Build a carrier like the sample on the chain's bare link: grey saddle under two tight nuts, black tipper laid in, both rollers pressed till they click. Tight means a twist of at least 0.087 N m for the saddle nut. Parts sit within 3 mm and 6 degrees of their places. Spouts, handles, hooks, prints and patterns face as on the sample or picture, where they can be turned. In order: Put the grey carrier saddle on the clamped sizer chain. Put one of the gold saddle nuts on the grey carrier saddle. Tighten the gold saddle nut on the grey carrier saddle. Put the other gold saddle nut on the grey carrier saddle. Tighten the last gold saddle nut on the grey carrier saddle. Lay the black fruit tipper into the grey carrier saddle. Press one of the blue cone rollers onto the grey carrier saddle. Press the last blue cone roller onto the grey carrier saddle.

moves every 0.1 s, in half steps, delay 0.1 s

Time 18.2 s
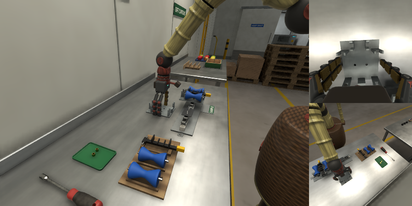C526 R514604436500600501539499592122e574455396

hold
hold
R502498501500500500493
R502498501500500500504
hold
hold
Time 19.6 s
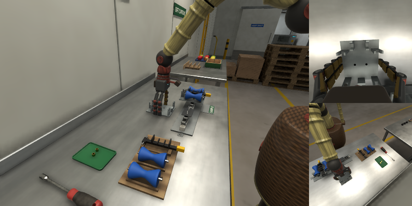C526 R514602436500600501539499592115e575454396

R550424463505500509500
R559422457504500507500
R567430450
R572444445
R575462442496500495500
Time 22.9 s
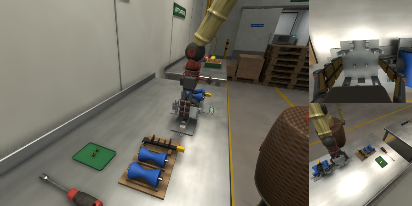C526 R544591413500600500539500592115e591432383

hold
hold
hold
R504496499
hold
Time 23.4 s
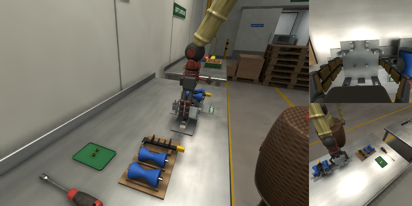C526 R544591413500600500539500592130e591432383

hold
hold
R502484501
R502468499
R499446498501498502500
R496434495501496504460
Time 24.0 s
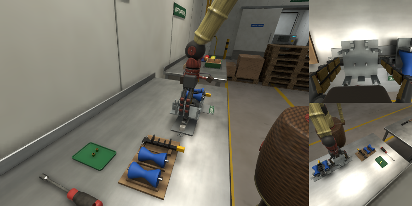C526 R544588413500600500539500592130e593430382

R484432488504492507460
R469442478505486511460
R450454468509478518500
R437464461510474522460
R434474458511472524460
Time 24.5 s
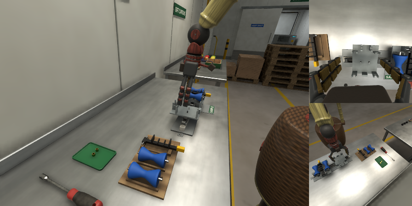C526 R536574408491599504529499596123e601422373

R432480457513472523460
R429486455514470521460
R424490451514468519460
R417498448513466517460
R414506445512466513460
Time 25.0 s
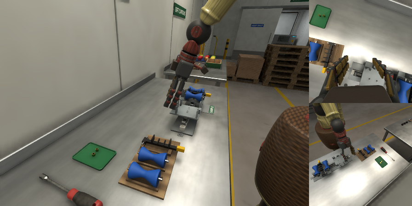C526 R517569396470595510503490599078e600421365

R411516442511464509460
R411522440512464505460
R409526440511464503500
R410528438510462499500
R413530439509462493500
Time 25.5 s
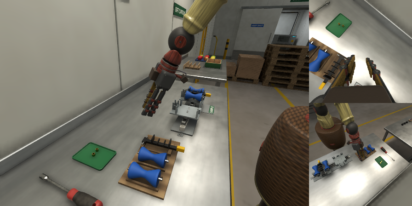C526 R493574381461592510473479594033e586428360

R413530441507464488500
R419530446506466484500
R425526448505468480500
R431522453502472479500
R436520457501474475500
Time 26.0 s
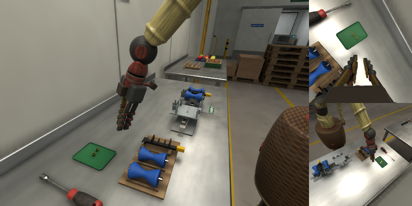C526 R470583366472596505442479578020e568444354

R441520458499472473500
R443520460499474475500
R453520465498478478500
R463520473497482482500
R481516484497490490500
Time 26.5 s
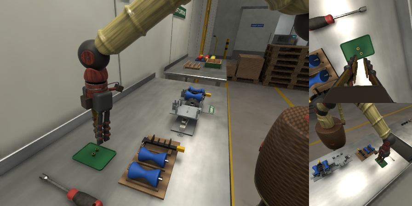C526 R454590355495600501422496562020e551468350

R494514493499496498500
R502506499
hold
hold
R502498499
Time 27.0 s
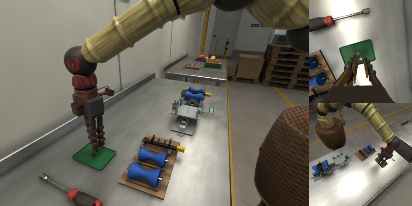C526 R451593353500600500419500558020e547476349

hold
hold
hold
hold
hold
R504500501500498500500
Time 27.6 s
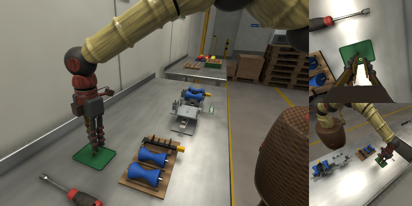C526 R451594353499600500419500559020e547476349

R504506501
R505516503500498500500
R505522503500496500500
R505520503
R504512501
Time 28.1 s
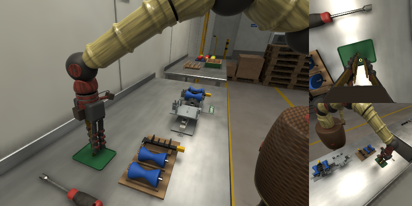C526 R451598354500600500417500556020e547479349

hold
hold
R502506501502500499480
hold
hold
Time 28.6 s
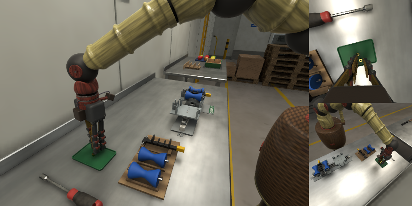C526 R451598354500600500417500556020e546480350

hold
hold
R504506501
hold
hold
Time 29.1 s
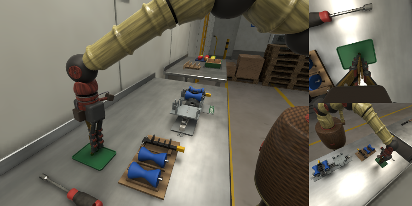C526 R451599354500600500417500556000e546480350

hold
hold
hold
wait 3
R506502500500500500514
hold
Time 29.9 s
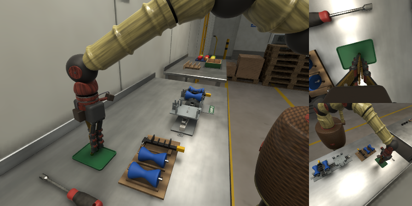C526 R451599354500600500417500556000e546480349

hold
hold
hold
hold
hold
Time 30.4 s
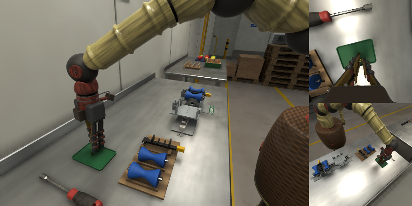C526 R451598354499600500417499556018e546480350

hold
R504498501
R504486501
R504476501
R504472499
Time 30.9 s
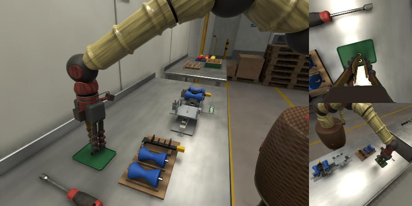C526 R451598354500600500417500556019e546479350

R506476498
hold
R504492501
hold
hold
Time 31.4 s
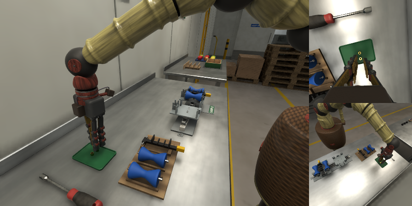C526 R452594354500600500417500556020e547477349

hold
hold
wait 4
R504500499500502500500
R504506499498504501500
R504514499499506502500
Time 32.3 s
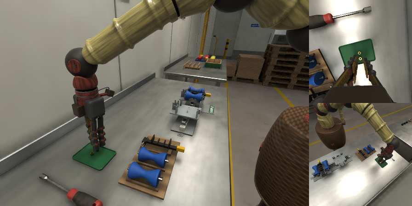C526 R452595354500600500418500557020e547477349

R504520499499506502500
R504518499
R502512499
hold
hold
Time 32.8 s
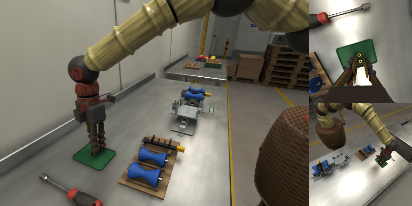C526 R451600353499600499420500560020e546479350

R506496500500502500480
hold
hold
hold
hold
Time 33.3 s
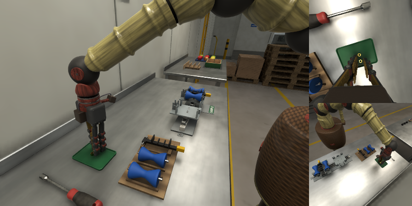C526 R452600353499600499420500560018e546479350

hold
hold
hold
hold
hold
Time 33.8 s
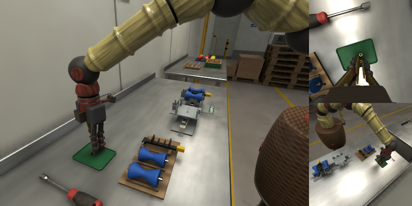C526 R452600353499600499420500560007e546479350

hold
hold
R504484501501498502500
R509474504501496504500
R525468516501490510500
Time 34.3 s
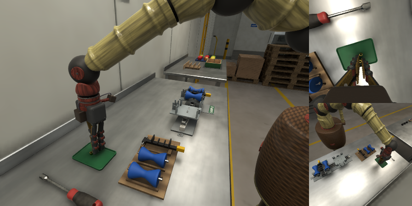C526 R452599354498600499420499559006e547479350

R543470528503484518500
R558470538506478521500
R565468540508476523500
R565470540509474525500
R568470541511474524500
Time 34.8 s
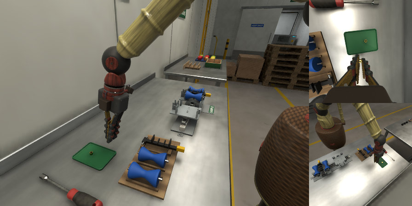C526 R464592362481598502412482544006e558457353

R571470547514472519500
R576468549514472515500
R580466550515470510500
R585466553517470508500
R586464555518468503500
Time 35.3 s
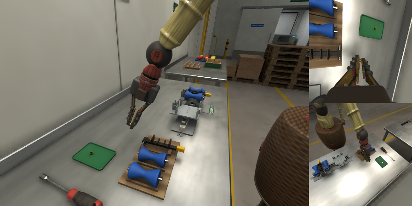C526 R483584375464593506408464517006e574439358

R588466556518468499500
R586466555517468495500
R588468555516468491500
R586470555515468487500
R588476555512468484500
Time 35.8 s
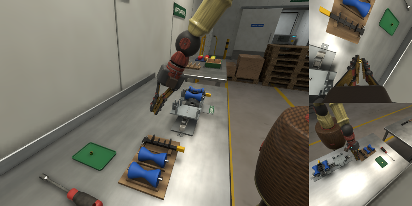C526 R505575389464593509408465484006e590427363

R586482555510468483500
R583484554507468481500
R580488550505468480500
R577494547502470477500
R575498546499472475500
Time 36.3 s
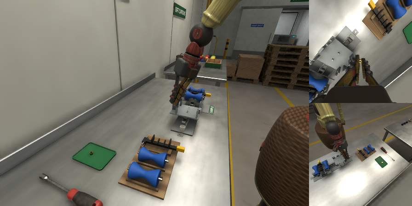C526 R527572403476597507413481455006e602422369

R571502545497472476500
R568508543496472476500
R565514540496474476500
R550526530497480482500
R532536518499488488500
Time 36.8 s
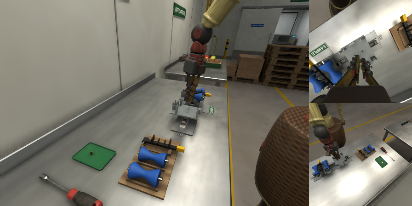C526 R544575414495600500424496435006e604423376

R517534508498494494500
R507520504
R504508501
hold
R502498499
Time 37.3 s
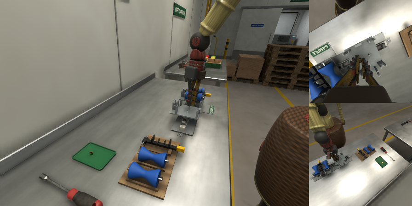C526 R547582416498600499427498432006e600427381

hold
hold
hold
hold
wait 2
R502500501501500498500
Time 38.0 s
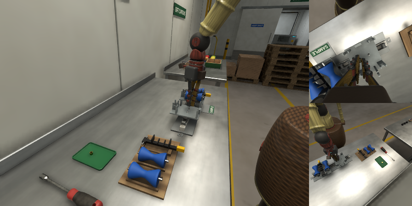C526 R547582416498600499427498432006e600427381

R502504501
R500508500501500498500
R502508499501500498500
R502508501
R504506501
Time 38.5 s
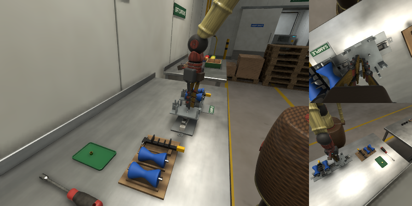C526 R547584416501600500427501432006e598428382

R504506499
R502508499
R502504501
hold
hold
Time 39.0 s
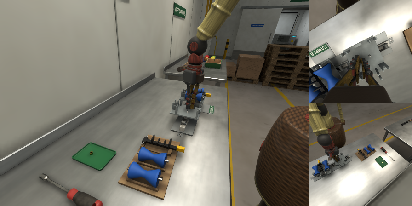C526 R547586416501600500427500432006e597429382

R502496501502524501500
R502496501502550501500
R503496503500580500500
R503496503500602500500
R503496503502612499500
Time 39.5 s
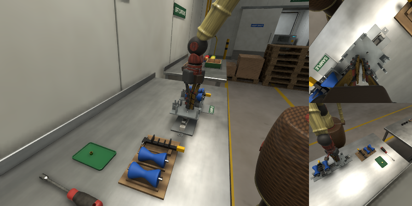C526 R547586416501600500405500469006e597429382

R503496503502614499500
R503496503502614499500
R503496503502616499500
R503496503502616499500
R503496503502614499500
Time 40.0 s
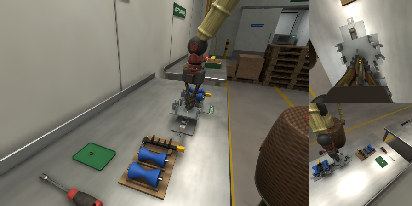C526 R547586417501600500425501566006e597430383

R503496503502614499500
R503496503502614499500
R503496503502616499500
R502496501502616501500
R502496501502614501500
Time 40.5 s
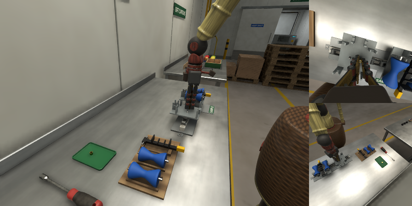C526 R547586417501600500519500598006e597430383

R502496501502614499500
R502496501500616500500
R502496501501616502500
R502496501502614501500
R502496501502614499500
